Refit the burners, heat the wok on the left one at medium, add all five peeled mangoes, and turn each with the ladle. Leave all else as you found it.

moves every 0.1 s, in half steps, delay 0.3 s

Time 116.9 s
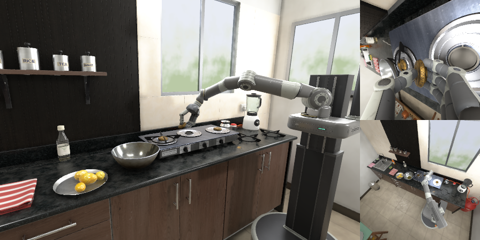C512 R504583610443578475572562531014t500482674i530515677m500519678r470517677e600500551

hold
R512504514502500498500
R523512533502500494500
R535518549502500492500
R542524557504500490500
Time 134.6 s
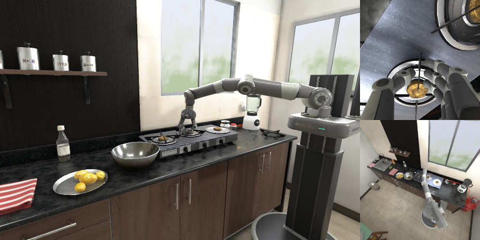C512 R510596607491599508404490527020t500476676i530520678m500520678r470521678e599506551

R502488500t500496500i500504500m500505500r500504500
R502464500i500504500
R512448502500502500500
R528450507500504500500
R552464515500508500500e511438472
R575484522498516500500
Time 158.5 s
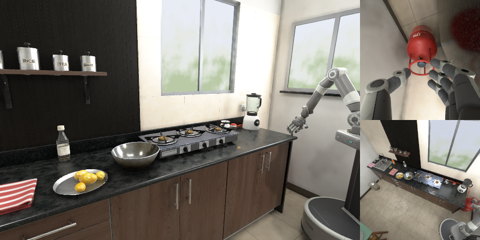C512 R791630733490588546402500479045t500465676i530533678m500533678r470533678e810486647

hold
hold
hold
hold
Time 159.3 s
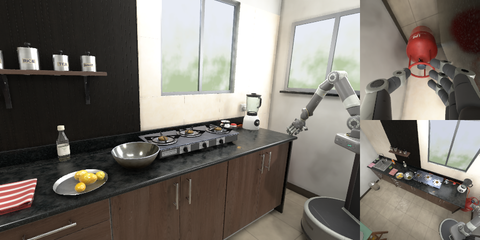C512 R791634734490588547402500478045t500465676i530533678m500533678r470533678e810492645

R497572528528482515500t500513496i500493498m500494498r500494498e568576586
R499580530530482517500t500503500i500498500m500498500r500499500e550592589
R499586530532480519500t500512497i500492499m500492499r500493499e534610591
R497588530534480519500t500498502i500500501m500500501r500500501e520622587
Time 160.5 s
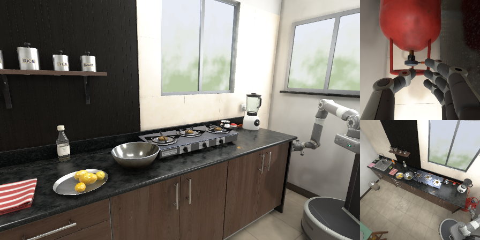C512 R789683754444539573419497441019t500478676i530520678m500520678r470521678e830554689

R456536555506498502500
R457524551
R465514541
R473510531
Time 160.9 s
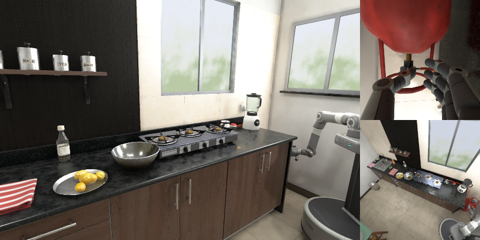C512 R783696765436524573425499434019t500478676i530520678m500520678r470521678e832581691

R481506526
R481508522
R492506518500500500500
R506504512
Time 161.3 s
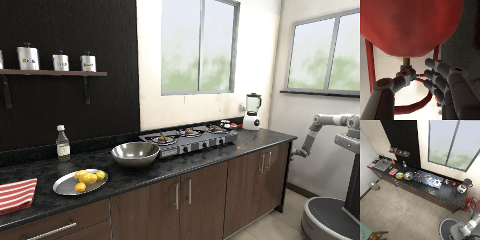C512 R776698773436524573425500434019t500478676i530520678m500520678r470521678e825588691

R516504510
R516508510
R518506512t500494502
R516504512t500493502
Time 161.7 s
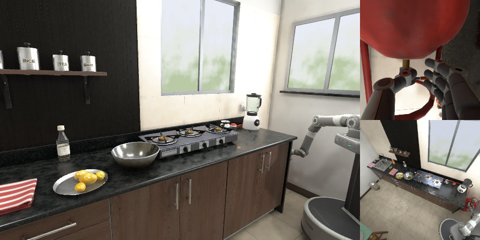C512 R774700776436524573425500434016t500481674i530520678m500520678r470521678e823591690

R516500512t500492503
R516496512t500492502
R514492512t500493502
R512492510t500494502
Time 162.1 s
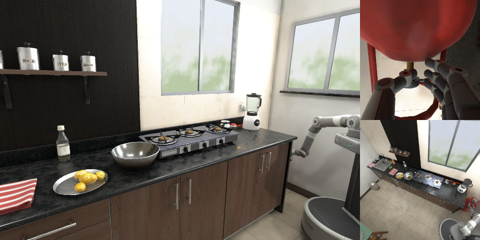C512 R777702778436524573425500434016t500480675i530520678m500520678r470521678e825593690

R508492508
R506492506t500497501
hold
R502496500t500500499
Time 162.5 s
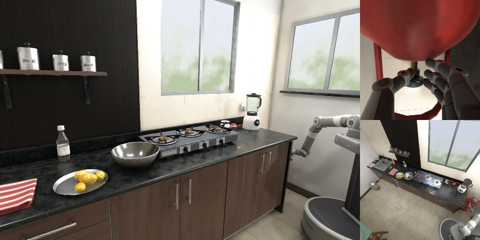C512 R780701780436524573424499434022t500475677i530521678m500520678r470521678e826593690

R510496488
R521498475t500502499
R533492459t500503499
R543486447t500500499i500504500m500504500r500503500
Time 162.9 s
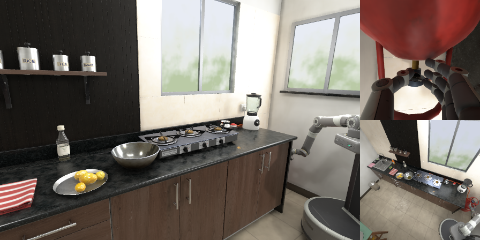C512 R781700780436524573424500434024t500473677i530521678m500520678r470521678e826593690

R548472439t500491500i500512500m500512500r500512500
R550458431498502500500t500482500i500519500m500519500r500519500
R534444441488508496500m500516500
R513438454476514491500
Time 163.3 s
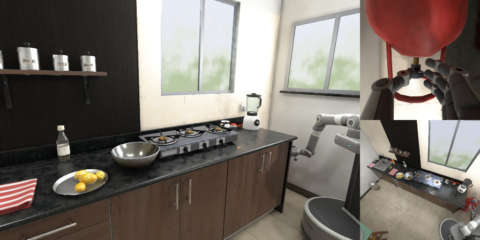C512 R789697770437524573424500435025t500474676i530523678m500522678r470523678e831587690

R499432464470518489500
R495426466468518487500e453360479
R493424466468520487500e449358465
R491422466468520487500
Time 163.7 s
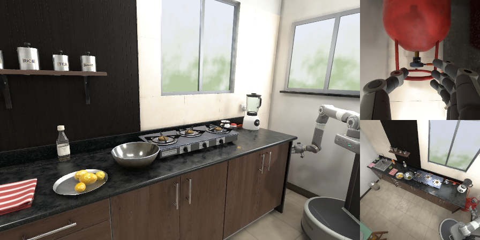C512 R795685758444536575419496442058t500458676i530540678m500540678r470540678e834566691

R489420468466520487500
R489418468466522487500
R489416466466522487500
R489418466466522485500
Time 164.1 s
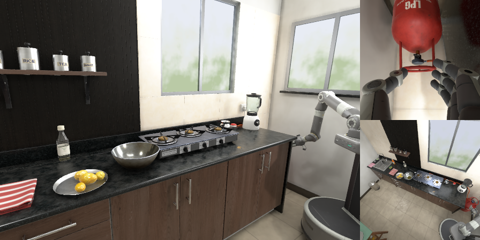C512 R794668751460558571411492456060t500457676i530540678m500540678r470540678e823535684

R491422468466522485500
R489422470466522487500
R491424470466520487500
R491426472468520487500
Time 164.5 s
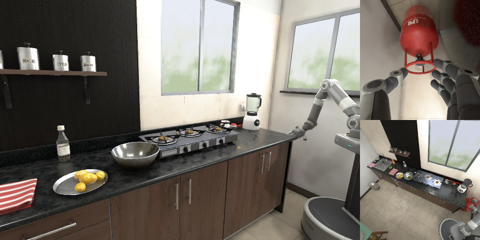C512 R793651743477577559404493473060t500457676i530540678m500540678r470540678e812509666

R493434474472518489500
R493446480476514489500
R496466488484510494500
hold
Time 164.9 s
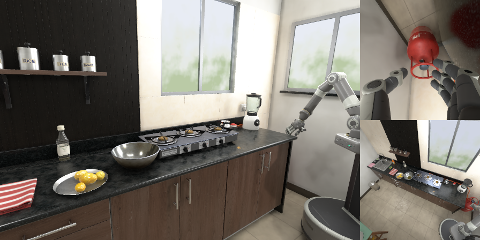C512 R791635736492590543401497489060t500457676i530540678m500540678r470541678e812495650

R500498500
hold
hold
hold
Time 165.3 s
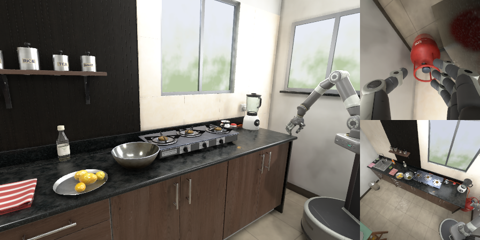C512 R791629734498594535400500495060t500457676i530540678m500540678r470541678e813492645

hold
R498500500
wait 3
R500496500
R500488500e502488502
R500476500e500476502
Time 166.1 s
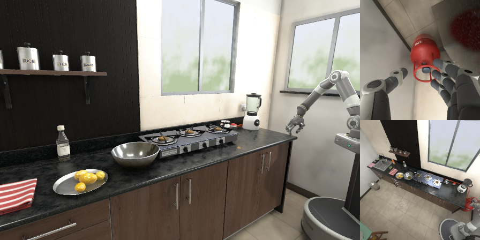C512 R790629734498594534400500495060t500457676i530540678m500540678r470541678e813492645

R500466500e500466502
R498458500e500460500
R500448500e502456496
R500450500e502456496
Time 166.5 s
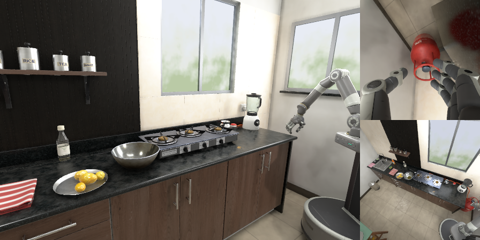C512 R791625734498594534400500495060t500457676i530540678m500540678r470541678e813489645

R500458498e500460500
R500462498e500462502
R500462500e500462502
R500458500e500460500
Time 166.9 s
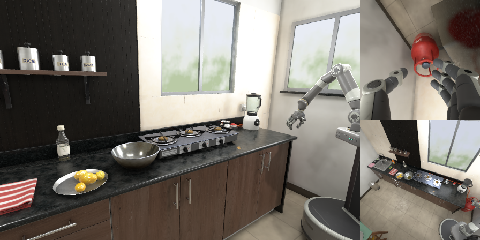C512 R790614734498594535400500495060t500457676i530540678m500540678r470541678e813479644

R500462500e498460502
R500462500e498460502
R500460500e500460502
R500458500e500460500
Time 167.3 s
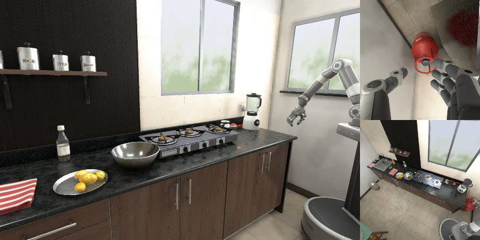C512 R790605734498594534400500495060t500457676i530540678m500540678r470541678e814470644

R500458500e500460500
R498458500e500460500
R500458500e500460500
R500462498e500460502
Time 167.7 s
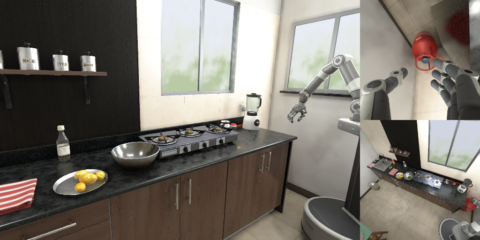C512 R791596734498594534400500495060t500457676i530540678m500540678r470541678e813461645

R500460498e500460502
R500460500e500460502
R500466500e498462506
R500476500e496470508
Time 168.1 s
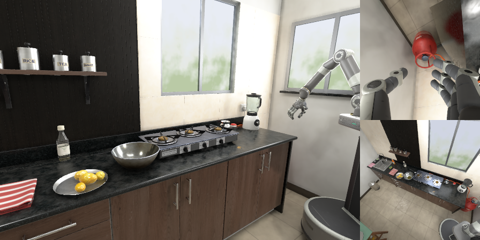C512 R790587733498594534400500495060t500457676i530540678m500540678r470541678e813452644

R500488500e496484504
hold
hold
hold
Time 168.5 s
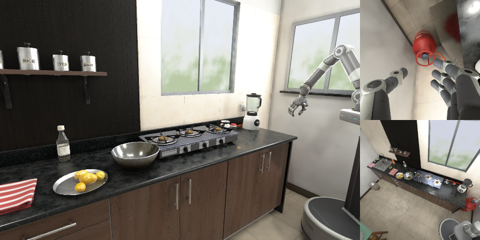C512 R790580734498594534400500495060t500457676i530540678m500540678r470541678e813444645

hold
hold
B502500503
B510500510
B520500521
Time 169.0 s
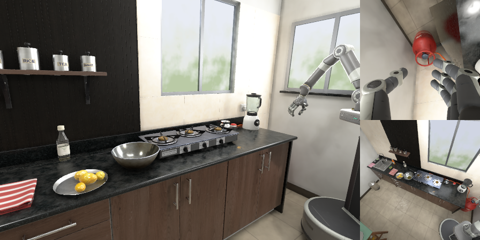C512 R790580734498594534400500495060t500457676i530540678m500540678r470541678e813443645

R492500500 B530501532
B539502542
B547502550
R498500498 B554503556
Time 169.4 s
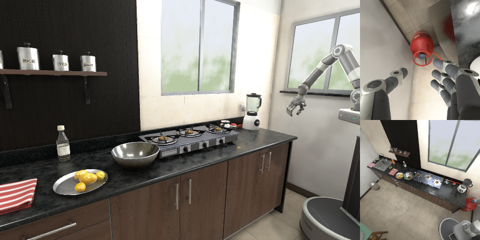C512 R782580732496594534400499492060t500457676i530540678m500540678r470540678e807443645

B559503563
B563504566
R498498498 B565504569
B566504568
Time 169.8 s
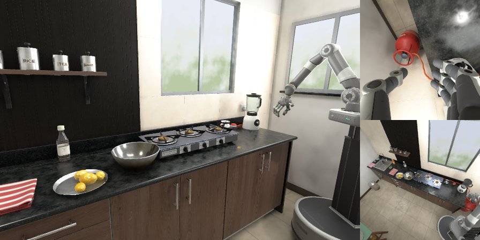C512 R740580722491594533403499476060t500457676i530540678m500540678r470541678e779443640

B564504567
B561504565
B557503560
B551503552
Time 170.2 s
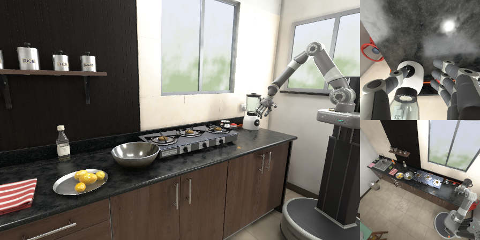C512 R686580698485594531410500457060t500457676i530540678m500540678r470541678e741443625

B543502546
R504498502 B534502535
B525501525
R504500502 B514501514
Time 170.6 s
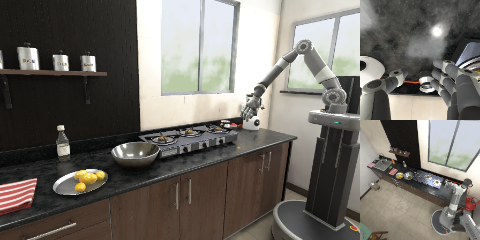C512 R648580671480594528418500442060t500457676i530540678m500540678r470541678e711443606

R504500504 B506501506
B506501502
B514501501
B524501500
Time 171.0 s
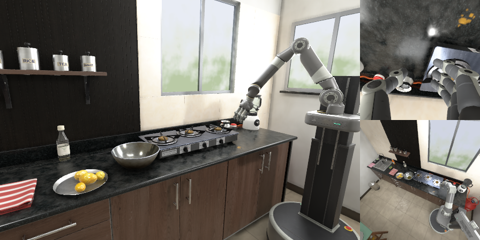C512 R626580651477594526425500434060t500457676i530540678m500540678r470541678e699443596

B533501497
B541500496
B547500496
B553500497
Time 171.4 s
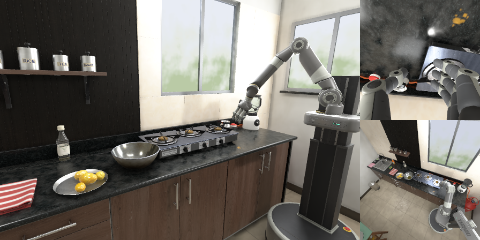C512 R621580647477594525426500433060t500457676i530540678m500540678r470541678e694443592

B559500498
B564500498
B566500498
B567500497
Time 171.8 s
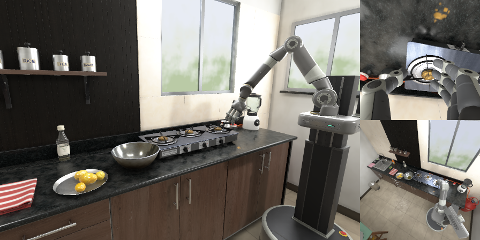C512 R604580636477594525425500433060t500457676i530540678m500540678r470541678e677443581

B567499497
B565499498
B563500500
B560500501
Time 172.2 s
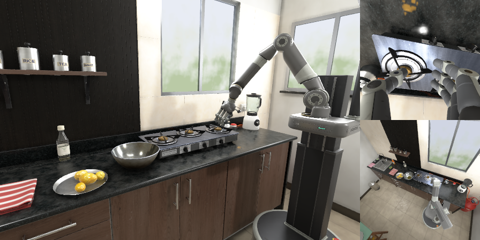C512 R579580620477594526425500433060t500457676i530540678m500540678r470541678e652443565

B554500499
B548500499
B541500500
B533500500
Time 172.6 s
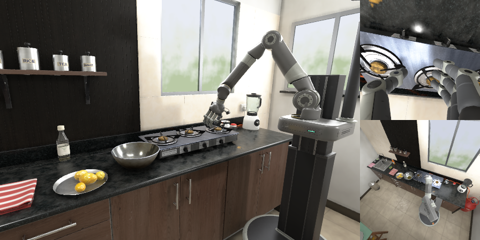C512 R556580604477594526425500434060t500457676i530540678m500540678r470541678e629443550

B525500500
B516500500
B507500500
hold
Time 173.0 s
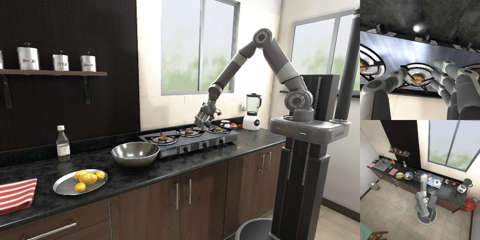C512 R540580594477594526425500434060t500457676i530540678m500540678r470541678e613443539

hold
hold
hold
hold
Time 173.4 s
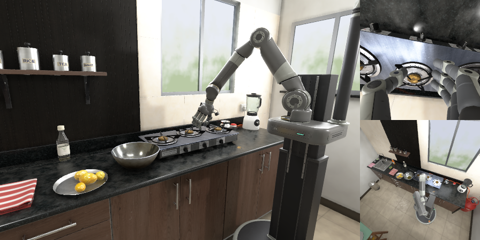C512 R537580592477594526425500434060t500457676i530540678m500540678r470541678e609443537

hold
R487500480498508504500t500504500i500497500m500496500r500497500
R469500457496518506500t500505500i500495500m500495500r500495500
R452502433496526510500t500505500i500495500m500495500r500495500
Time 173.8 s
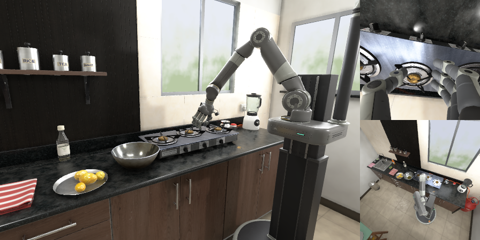C512 R537580592477594526425500434060t500457676i530540678m500540678r470541678e609443537

R438502414494534512500t500506500i500495500m500495500r500495500
R432502408494538514500t500504499i500498500m500498500r500498500
R432502410494538514500t500502500i500498500m500498500r500498500
R432504408492538514500t500506498i500497499m500497499r500497499
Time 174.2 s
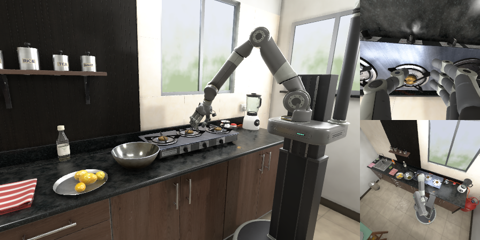C512 R530580583475593526418494443052t500460676i530536678m500536678r470537678e605443531

R431502404492540514500t500501500i500499500m500499500r500499500
R429502402494540516500
R427502400494540516500
R427502398492540516500
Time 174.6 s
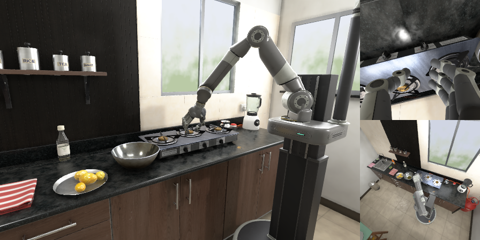C512 R515581563474592528406482471045t500465676i530533678m500533678r470534678e596446515

R427502398492540516500
R427504398492542516500
R427504398494542516500
R427504398494540516500
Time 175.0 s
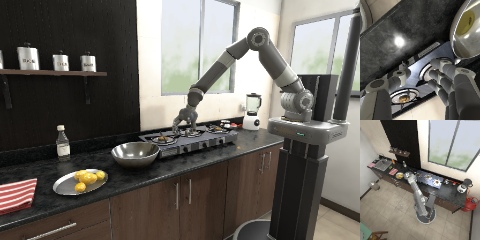C512 R499581541473591531405470503044t500465676i530533678m500533678r470534678e587452496

R427502398492540516500
R427502400492540518500
R427504400494540518500
R429504406494538516500
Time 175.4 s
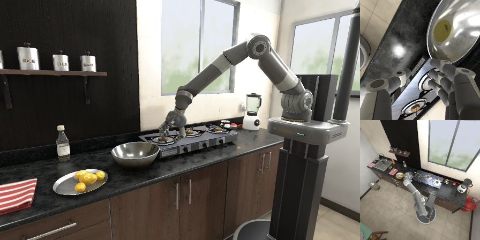C512 R482582518473590534415461535044t500465676i530533678m500533678r470534678e581464478

R432502412492536514500
R446502431494528512500
R461502451496520510500
R479500473498510506500
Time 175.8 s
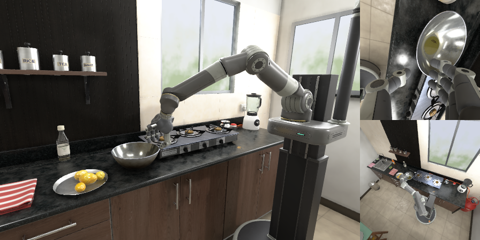C512 R466583496473589538436455562045t500465676i530533678m500533678r470534678e574481465

hold
R498498500
R500498500
hold
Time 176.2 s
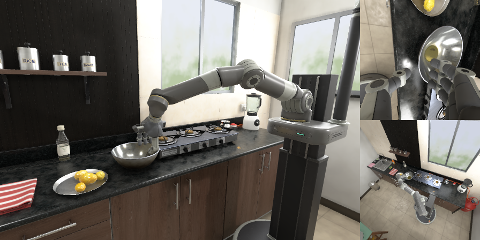C512 R457583484475588539450453573045t500465676i530533678m500533678r470534678e570494462

hold
R496520508
R492540514
R487558522500502502500
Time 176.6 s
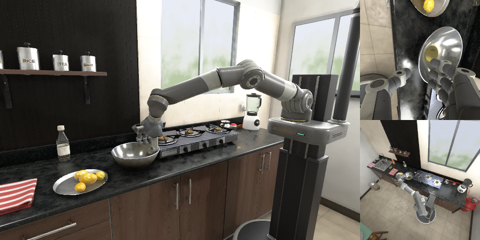C512 R457583484474588539450453573045t500465676i530533678m500533678r470534678e570494462

R485566524
R487562522
R487550520
R485544520
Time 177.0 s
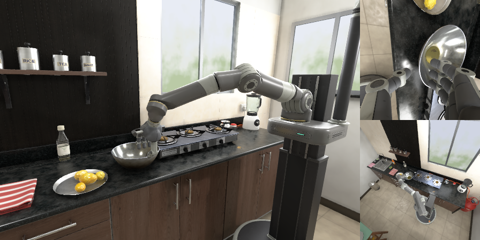C512 R455591487474588539451453573045t500465676i530533678m500533678r470534678e567499463

R487544522
R488540518
R490532514
R496518508
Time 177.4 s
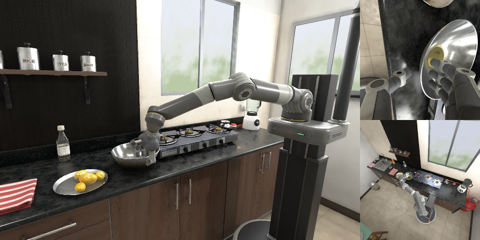C512 R452603491474588539451453573045t500465676i530533678m500533678r470534678e563508467

R498506502
R500500500
Rt500504500i500496500m500496500r500496500
Rt500505500i500495500m500495500r500495500
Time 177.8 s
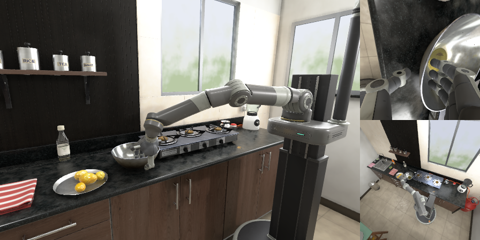C512 R450610494474588539451453573045t500465676i530533678m500533678r470534678e561514470

Ri500495500m500495500r500495500
Rt500505500i500495500m500495500r500495500
Rt500505500i500495500m500495500r500495500
Rt500505500i500495500m500495500r500495500
